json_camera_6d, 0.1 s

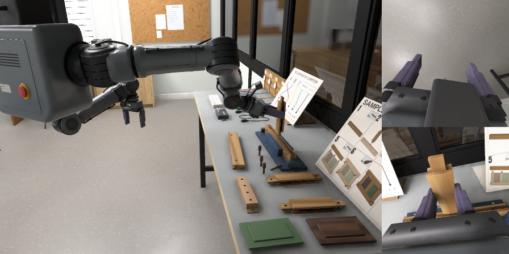R 362 -58 1219, 95 26 17, 6 37 -93, 37. L -292 -20 1548, 4 93 37, 87 15 -47, 94. Base. Camera 578, -4 -93 -37
{"right": {"position": [0.362, -0.058, 1.219], "rotation": [0.309, -0.889, -0.338, 0.061, 0.373, -0.926], "gripper": 0.037}, "left": {"position": [-0.292, -0.020, 1.548], "rotation": [0.495, -0.338, 0.800, 0.868, 0.155, -0.472], "gripper": 0.094}, "base": [0.000, 0.000, 0.000]}

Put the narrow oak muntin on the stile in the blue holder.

{"right": {"position": [0.362, -0.055, 1.220], "rotation": [0.310, -0.888, -0.341, 0.062, 0.377, -0.924], "gripper": 0.029}, "left": {"position": [-0.292, -0.019, 1.548], "rotation": [0.495, -0.338, 0.800, 0.868, 0.154, -0.472], "gripper": 0.094}, "base": [0.000, 0.000, 0.000]}
